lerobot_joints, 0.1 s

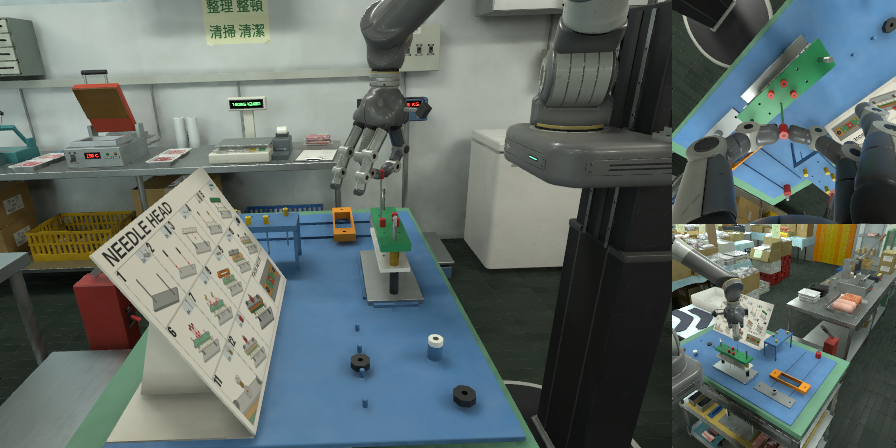R joints -73 35 -79 131 -115 -59 111, 455 40 235, 4 2 -100, 70 71 5, 8, tips 0 -17 158, 30 100 173, 0 14 160, -30 101 174. Torso joints 884. Base. Camera 541 902 458, 1 -94 -35, -100 0 -3
{"j1.pos": -72.7, "j2.pos": 35.2, "j3.pos": -79.5, "j4.pos": 131.1, "j5.pos": -114.7, "j6.pos": -59.4, "j7.pos": 111.2, "grip.pos": 5, "thumb_x.pos": 0.0, "thumb_y.pos": -17.4, "thumb_z.pos": 157.5, "index_x.pos": 30.3, "index_y.pos": 100.1, "index_z.pos": 173.5, "middle_x.pos": 0.0, "middle_y.pos": 14.3, "middle_z.pos": 160.3, "ring_x.pos": -30.3, "ring_y.pos": 100.6, "ring_z.pos": 173.6, "t1.pos": 884.4, "forward.pos": 0.0, "left.pos": 0.0, "turn_left.pos": 0.0}

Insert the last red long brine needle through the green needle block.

{"j1.pos": -72.0, "j2.pos": 35.5, "j3.pos": -78.5, "j4.pos": 131.4, "j5.pos": -114.2, "j6.pos": -58.7, "j7.pos": 110.4, "grip.pos": 0, "thumb_x.pos": 0.0, "thumb_y.pos": -14.1, "thumb_z.pos": 156.0, "index_x.pos": 30.3, "index_y.pos": 100.2, "index_z.pos": 173.4, "middle_x.pos": 0.0, "middle_y.pos": 9.0, "middle_z.pos": 157.8, "ring_x.pos": -30.3, "ring_y.pos": 100.2, "ring_z.pos": 173.8, "t1.pos": 884.4, "forward.pos": 0.0, "left.pos": 0.1, "turn_left.pos": 0.0}
